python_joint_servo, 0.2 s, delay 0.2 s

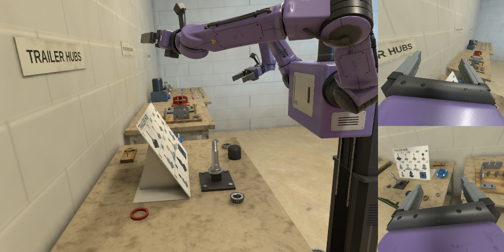R joints 152 4 -86 132 135 -140 87, 301 -470 318, 87 39 -30, 41 -91 1, 94. L joints 147 40 37 90 69 -32 64, 646 117 511, 59 -80 7, -78 -59 -23, 94. Torso joints 765. Base. Camera 511 990 461, 6 -96 -26, -100 -4 -7
right.servo_j([2.658, 0.071, -1.502, 2.298, 2.362, -2.440, 1.511])
right.gripper.move(0.094)
left.servo_j([2.566, 0.705, 0.651, 1.572, 1.199, -0.563, 1.120])
left.gripper.move(0.094)
torso.move(0.765)
base.move(0.000, 0.000, 0.000)

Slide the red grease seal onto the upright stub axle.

right.servo_j([2.660, 0.069, -1.503, 2.297, 2.362, -2.440, 1.513])
left.servo_j([2.587, 0.724, 0.727, 1.621, 1.324, 0.099, 0.911])
torso.move(0.764)
